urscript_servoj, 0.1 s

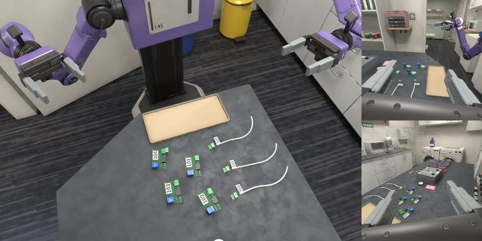R joints -3 37 -122 135 66 90 -50, 413 -394 299, 89 44 -12, 45 -88 16, 94. L joints 141 55 24 89 55 -88 87, 530 222 255, 4 -100 -7, -98 -3 -18, 94. Torso joints 628. Camera 901 -264 795, -49 17 -85, 37 93 -2
servoj([-0.0569, 0.6510, -2.1292, 2.3577, 1.1555, 1.5668, -0.8680]) # right
rq_move(0) # right
servoj([2.4597, 0.9652, 0.4140, 1.5587, 0.9570, -1.5297, 1.5266]) # left
rq_move(0) # left
set_torso([0.628])

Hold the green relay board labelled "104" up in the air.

servoj([-0.1239, 0.7866, -2.1417, 2.3413, 1.0937, 1.5751, -0.6877]) # right
servoj([2.4584, 0.9652, 0.4141, 1.5581, 0.9572, -1.5302, 1.5260]) # left
